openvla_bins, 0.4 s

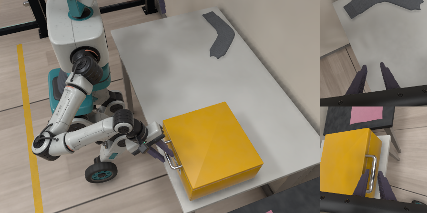R 23 182 1083, 53 53 67, -82 53 22, 28. L 18 -541 1614, 21 57 80, 6 81 -59, 42. Base. Camera 1107, 0 -59 -81

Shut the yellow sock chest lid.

99 98 91 128 128 128 55 128 128 128 128 128 128 84 128 128 128
